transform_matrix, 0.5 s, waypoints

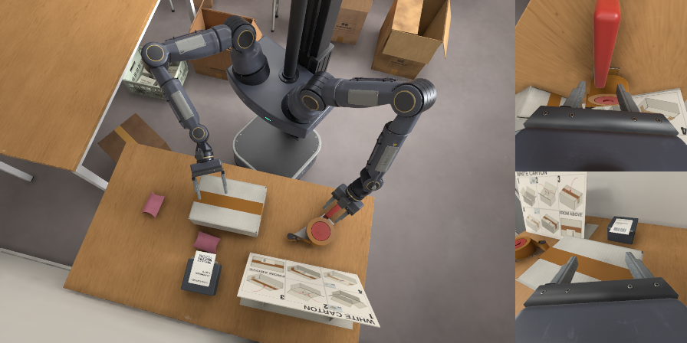R 577 138 153, 53 76 -38, 82 -57 0, 90. L 309 515 58, 59 -10 -80, 16 99 0, 58. Base. Camera 688 476 1226, -25 -24 -94, -67 74 -1
right matrix: 0.214 0.819 0.532 0.577 0.310 -0.574 0.758 0.138 0.926 0.003 -0.377 0.153; gripper: 0.090
left matrix: -0.791 0.160 0.591 0.309 0.129 0.987 -0.095 0.515 -0.598 0.001 -0.801 0.058; gripper: 0.058
base: 0.000 0.000 0.000

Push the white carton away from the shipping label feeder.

right matrix: 0.214 0.819 0.532 0.576 0.310 -0.573 0.758 0.138 0.926 0.003 -0.377 0.153
left matrix: -0.791 0.162 0.590 0.309 0.129 0.987 -0.097 0.515 -0.598 0.000 -0.801 0.147
